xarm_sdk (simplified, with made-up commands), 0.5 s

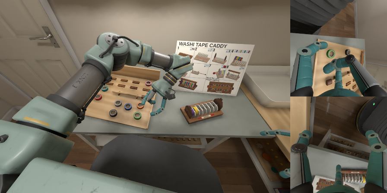R 304 -470 102, 0 0 -100, 0 100 0, 142, tips 0 -82 147, 71 41 147, -71 41 147. L 388 70 126, -57 53 -63, -46 43 77, 57, tips 0 -28 103, 36 -20 147, -36 -21 146. Base. Head 12 50. Camera 101 12 548, 63 13 -76, 20 -98 0
right.set_servo_cartesian([303.7, -469.9, 101.5, 179.9, -0.1, -180.0])
right.set_gripper_position(850)
right.move_thumb(0.0, -81.8, 146.7)
right.move_index(70.7, 40.8, 146.7)
right.move_middle(-70.7, 40.8, 146.7)
left.set_servo_cartesian([388.3, 69.6, 126.2, 129.2, 0.1, -133.0])
left.set_gripper_position(344)
left.move_thumb(0.0, -28.1, 102.6)
left.move_index(35.7, -20.1, 146.6)
left.move_middle(-35.5, -20.8, 146.4)
base.move(0.0, 0.0, 0.0)
head.move(11.6, 49.5)

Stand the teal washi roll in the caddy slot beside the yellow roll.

right.set_servo_cartesian([303.7, -469.9, 101.4, 180.0, -0.1, -180.0])
left.set_servo_cartesian([415.1, 127.4, 113.3, 145.1, 0.3, -132.5])
left.set_gripper_position(343)
left.move_thumb(0.0, -28.3, 102.7)
left.move_index(36.1, -20.3, 147.0)
left.move_middle(-35.8, -20.6, 146.8)
base.move(-0.1, 0.2, 0.0)
